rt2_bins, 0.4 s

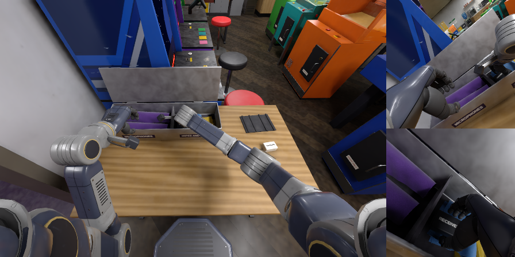R 611 49 36, 7 0 -100, 100 4 7, 54, tips 15 12 125, 21 81 126, 4 81 126, -12 82 122, -28 83 110. L 457 219 223, 42 -4 -91, -90 7 -42, 32, tips 15 -23 125, 21 -71 125, 4 -70 125, -12 -70 122, -27 -73 109. Base. Head 0 52. Camera 109 1 644, 61 0 -79, 0 -100 0

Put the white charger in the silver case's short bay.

0 128 128 129 128 128 128 112 128 128 128 128 128 128 128 128 128 128 128 128 128 128 128 128 128 128 128 128 128 170 128 128 128 128 128 128 128 128 128 128 128 128 128 128 128 128 128 128 128 128
